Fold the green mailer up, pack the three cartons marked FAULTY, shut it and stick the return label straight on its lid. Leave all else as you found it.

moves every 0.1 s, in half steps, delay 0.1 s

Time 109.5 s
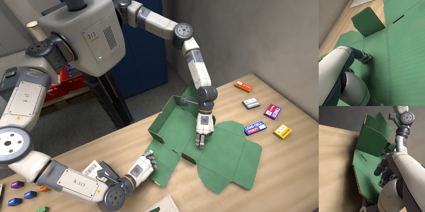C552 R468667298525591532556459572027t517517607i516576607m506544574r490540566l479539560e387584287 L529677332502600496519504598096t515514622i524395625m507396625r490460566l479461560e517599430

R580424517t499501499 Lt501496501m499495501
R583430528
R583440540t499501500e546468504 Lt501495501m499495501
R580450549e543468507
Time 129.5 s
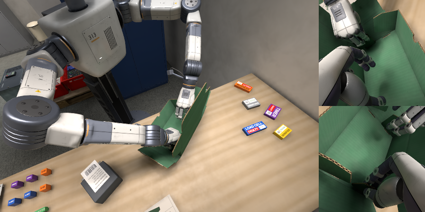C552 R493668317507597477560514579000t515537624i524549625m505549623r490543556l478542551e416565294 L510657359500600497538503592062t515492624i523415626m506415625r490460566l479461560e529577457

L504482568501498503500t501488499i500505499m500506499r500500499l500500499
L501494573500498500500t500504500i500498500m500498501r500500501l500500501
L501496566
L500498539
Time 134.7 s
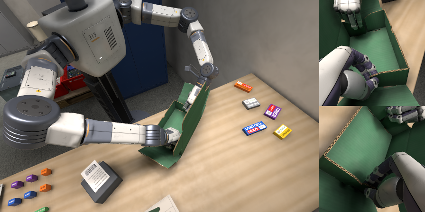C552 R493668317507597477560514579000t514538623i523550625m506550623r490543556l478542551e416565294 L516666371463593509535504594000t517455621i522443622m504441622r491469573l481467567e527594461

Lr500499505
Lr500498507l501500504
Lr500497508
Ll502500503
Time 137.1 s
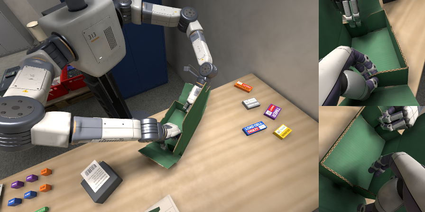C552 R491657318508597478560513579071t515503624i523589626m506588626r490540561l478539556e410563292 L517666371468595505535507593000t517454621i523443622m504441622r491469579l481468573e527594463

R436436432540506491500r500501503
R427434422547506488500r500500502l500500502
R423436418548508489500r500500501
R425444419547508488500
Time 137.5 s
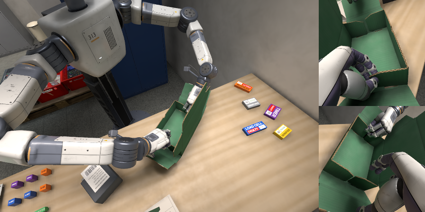C552 R479644306514599503563489577078t515500624i523593626m506593626r490540566l478539559e387570287 L517666370468595505535507593000t517454621i523443622m504441622r491469579l481468573e527594463

R430484414542506483500
R432530411535504479500
R435566409532504477500
R441570414528506477500
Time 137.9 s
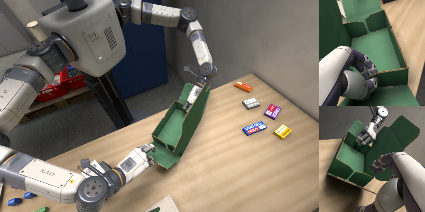C552 R466642292526593527563463568078t515500624i523593626m506593626r490540566l478539560e372577287 L517666371468595505535507593000t517454621i523443622m504441622r491469579l481468573e527594463

R462550443519504483500
R485524475507502492500
hold
hold
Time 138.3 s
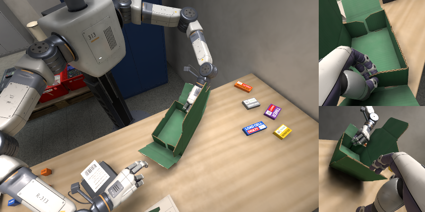C552 R459649282536586536560449562078t515500624i523593626m506593626r490540566l478539560e371585288 L517666370468595505535507593000t517454621i523443622m504441622r491469579l481468573e527594463

hold
R504502498
R504506498503502499500
R503530502511506490500
R503556506518512481500
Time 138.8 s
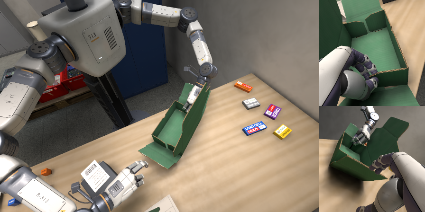C552 R459649282535586536560450562078t515500624i523593626m506593626r490540566l478539560e371585288 L517666370468595505535507593000t517454621i523443622m504441622r491469579l481468573e527594463

R503576511525514473500
R508574514525512473500
R527554532517498482500e548552510
R547522551509482493500
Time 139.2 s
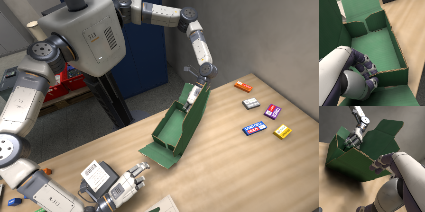C552 R460660285550574544555433549078t515500624i523593626m506593626r490540566l478539560e374595290 L517666370468595505535507593000t517454621i523443622m504441622r491469579l481468573e527594463

R558482562501470498500
R557460561500470500500
R555450560499474502500
R552460561499478502500
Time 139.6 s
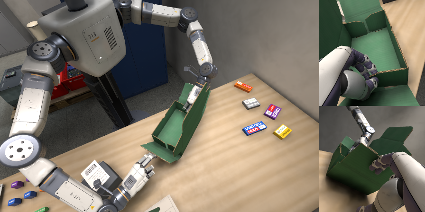C552 R469660296546571554545429554078t515500624i523593626m506593626r490540566l478539560e384598290 L517666370468595505535507593000t517454621i523443622m504441622r491469579l481468573e527594463

R547474558496484502500
R544484556492488505500
R540490554488494509500
R539496553484496511500
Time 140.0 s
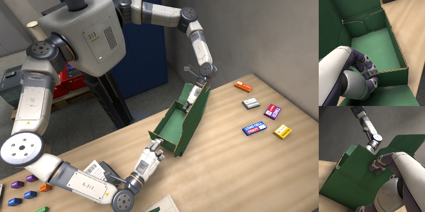C552 R477654306539572557540431560077t515500624i523592626m506593626r490540566l478539560e390595290 L517666370468595505535507593000t517454621i523443622m504441622r491469579l481468573e527594463

R535506551480500514500i501502499
R534520548477500515500i501503499e523474497
R531534542475500515500i501503499
R526546534475500515500m500503500
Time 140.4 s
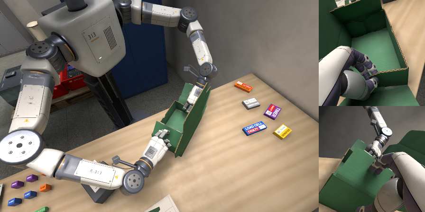C552 R484654317531582548544443569077t515500624i524593625m506591625r490540566l478539560e392590289 L517666370468595505535507593000t517454621i523443622m504441622r491469579l481468573e527594463

R516542521480500514500i500500501
R509530512488500509500m500503500
R505516503492500505500
hold
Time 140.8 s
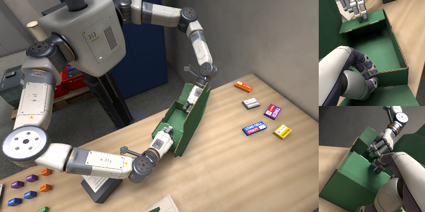C552 R487661321523590537548456576079t515500624i524594626m506594625r490540566l478539560e398588289 L517666370468595505535507593000t517454621i523443622m504441622r491469579l481468573e527594463

hold
Ri499499499
hold
hold
Rm501499500
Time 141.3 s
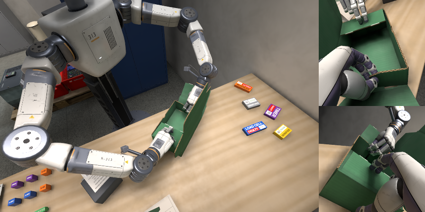C552 R487662322523591535548458577079t515500624i523593625m506595625r490540566l478539560e398588289 L517666370468595505535507593000t517454621i523443622m504441622r491469579l481468573e527594463

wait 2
Ri500500501m500498501
hold
R503504499500500500500t500510500i500488500m500490500
R504502500496502495500t500513500i500489500m500488500
R505502503493506491500t500512500i500489500m500488500
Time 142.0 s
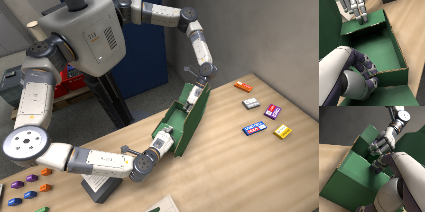C552 R487662322523591536548458577076t515502624i523591626m507594626r490540566l478539560e398588289 L517666370468595505535507593000t517454621i523443622m504441622r491469579l481468573e527594463

R505500503492508490500t500511500i500488500m500488500
R505502503492508490500t500510500i500488500m500488500
R506500501490506489500t500509500i500496500m500495500
R505504503488506488500t500505499i500498499m499498499l501500499
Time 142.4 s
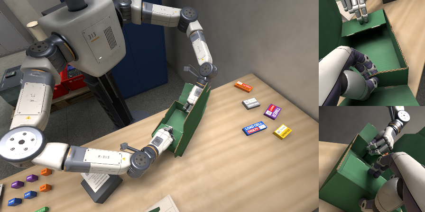C552 R488662323530591531549458576049t515516625i524579626m507580626r490540566l478539560e395588289 L517666370468595505535507593000t517454621i523443622m504441622r491469579l481468573e527594463

R504508505483508485500t500506499i500500499m499501499r500500498l501500498
R501514505475510483500t500508499i499496500m500496499
R500518504472512481500r500501498l500501498
R498522503471512483500
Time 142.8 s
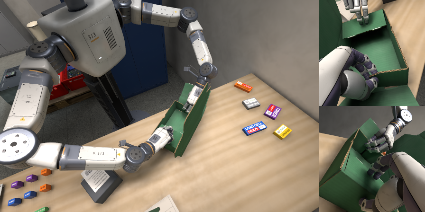C552 R488662323539590519549462578046t516517624i524578625m506578625r490540564l479539558e390588288 L517666370468595505535507593000t517454621i523443622m504441622r491469579l481468573e527594463

R499520502472510484500
R499518502474508485500
R500516500476508486500
R499516497480506491500t501506500i500495500m500498500r500500499
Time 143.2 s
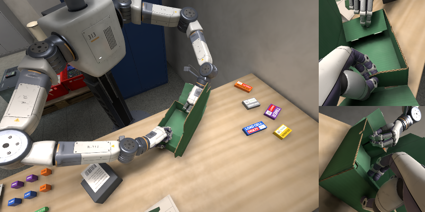C552 R487665323550587500551471581040t514520624i523576626m507574625r490541563l479540557e385588288 L517666370468595505535507593000t517454621i523443622m504441622r491469579l481468573e527594463

R500516496486504496500
R499516495492500502500t501505499i500494499m500497500
R501516494492500505500t501506499i500494499m500496500l500500499
R501512494t501507499i500494499
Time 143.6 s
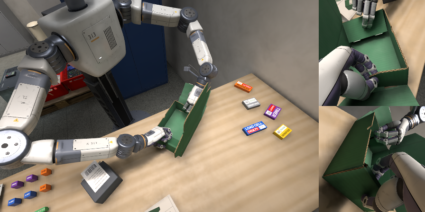C552 R486667322553584490552477582034t515524624i523573625m507572625r490541563l479540557e384588288 L517666370468595505535507593000t517454621i523443622m504441622r491469579l481468573e527594463

R501508494496500502500t501507499i500494499m500497499r500500499
R500506496t501508498i500494499m500496499l500500499
Rt501508498i500493499m500496499r499501498
R503504499t501508498i500493499m500496499l500500498
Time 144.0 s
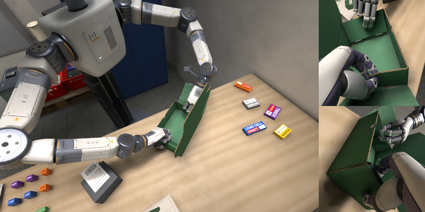C552 R486668321552585487552480583026t515528623i523570625m506568624r490541562l479540556e385586287 L517666370468595505535507593000t517454621i523443622m504441622r491469579l481468573e527594463

Rt501509498i499493499m499496499r500501498
Rt502510498r500501497l501501498
Rt502506499i500497499m500499500l501501498
Rt502503500i500499500m500501501r500501497l500501498
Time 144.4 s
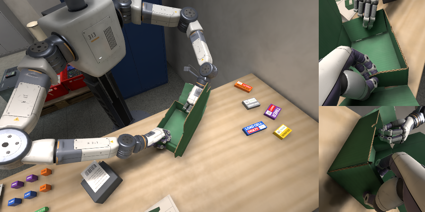C552 R486668321551585487553481583020t514530623i523566625m506565623r490542559l478540554e385586287 L517666370468595505535507593000t517454621i523443622m504441622r491469579l481468573e527594463

R503504499t503514496i500493498m500496499r500500499l500500499
R502506497499500502500t502516495i499492498m500494498r500500501l500500501
R500508496496500502500t503518495i499490498m500493498r500499502
R502506497495500504500t503517495i499492498m500493498
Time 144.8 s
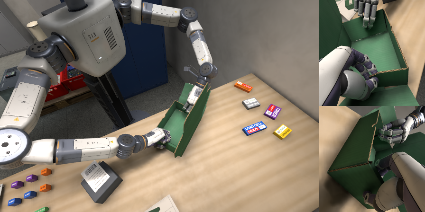C552 R486669321551585487553481583016t514532623i523564624m506563623r490542558l478541552e385586287 L517666370468595505535507593000t517454621i523443622m504441622r491469579l481468573e527594463

R503506499t503516495i499493498m500493498l501499501
R503506499498500503500t504517494i499494498m500493497
R502506497496500502500t504517494i499493498m499492497
Rt504517494m499492497
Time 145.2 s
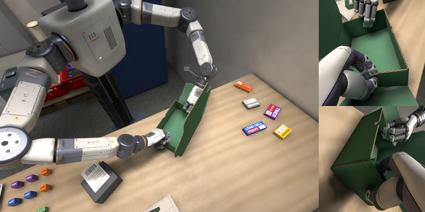C552 R485669320550586485553484583005t514538621i522558623m506559622r490541559l479540554e387584287 L517666370468595505535507593000t517454621i523443622m504441622r491469580l481468573e527594463

R502506497t504518493i499492498m499491496
R504506498499500502500t504519492i499491497m500489495
Rt504520492i499490497m500488495l500501499
Rt505521491i499489496m500487495
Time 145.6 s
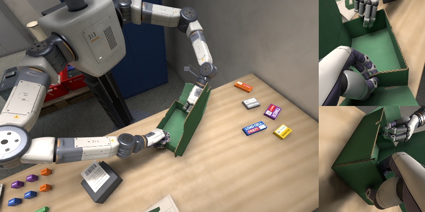C552 R485669320549586483553486583004t514539622i523558624m506559623r490541559l479540554e388583287 L517666370468595505535507593000t517454621i523443622m504441622r491469580l481468573e527594463

Rt505523490i498488496m499487494r500501499
R502506497
Rt505525488i498488495m498486493
hold
Rt505527487i498486494m499484492r500500499l500500499
R504508498503500499500 Lt502483491i499507497m501508496l501500500
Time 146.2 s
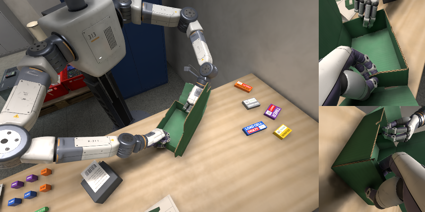C552 R485669320549586483553486584003t514539622i523557624m505558623r490542558l479541553e388582287 L517666370468595505535507593000t517454621i523443622m504441622r491469580l481468573e527594463

R505518499506500497500t506529486 Lt501495498i500502499m500502499r500500501l501500500
R505526499509500496500t506530485i498486494m499483491 Lt500501500i500499500m500499500r500499500l501500500
R505534499506500497500t506532483i498485494m499485493 Lt500504500i500497500m499497500r500499500l501500500
R505542499t506533482i497484493r499501499 L502508504503500499500t500507501i500495501m500495501r500499499l500500499
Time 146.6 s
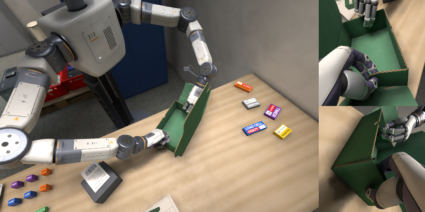C552 R485669320551585486553482583003t514539622i523556624m508558623r490542558l478541552e386586287 L517666370468595505535507593000t517455621i524441623m504439622r491469579l481468573e527594463

R505546499 L502484504501500494500t499529503i501478502m500478502r499497494l499498494
R507546500t508534481i497483492m500483492l500500499 L501458503498498487500t499539503i500467503m502465502r499495491l499497493
R508546498 L500436500496498484500t499535502m502472501r499494491l499496493
Rt510535480i498482492m502482491r500499499l500501499 L503436506491500483500i499487500m502488500r500497496l499496494
